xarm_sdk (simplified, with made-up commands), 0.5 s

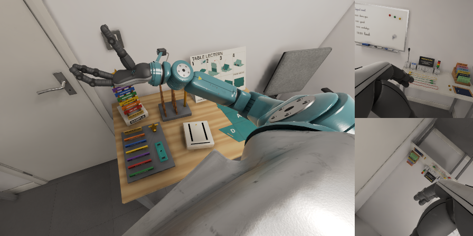R 453 -113 1335, 31 54 79, 31 72 -61, 96, tips 15 -12 123, 21 106 124, 4 106 125. L 381 484 1345, 75 14 -64, 15 -99 -4, 96, tips 15 12 123, 21 -106 124, 4 -106 125. Base. Head -42 51. Camera 90 -51 1479, 47 -42 -77, -67 -75 0
right.set_servo_cartesian([452.8, -113.5, 1334.7, -38.0, 3.0, -25.8])
right.set_gripper_position(850)
right.move_thumb(15.1, -12.1, 123.1)
right.move_index(21.2, 105.7, 124.2)
right.move_middle(4.0, 106.3, 125.3)
left.set_servo_cartesian([381.3, 484.4, 1344.6, -176.4, -49.8, 6.0])
left.set_gripper_position(850)
left.move_thumb(15.1, 12.0, 123.1)
left.move_index(21.2, -105.6, 124.3)
left.move_middle(4.1, -106.2, 125.3)
base.move(0.0, 0.0, 0.0)
head.move(-41.8, 50.8)

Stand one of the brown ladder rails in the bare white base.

right.set_servo_cartesian([526.8, -254.9, 1311.3, -27.1, 45.2, -35.9])
right.move_thumb(15.0, -12.0, 123.1)
left.set_servo_cartesian([381.2, 484.4, 1344.5, -176.3, -49.8, 6.0])
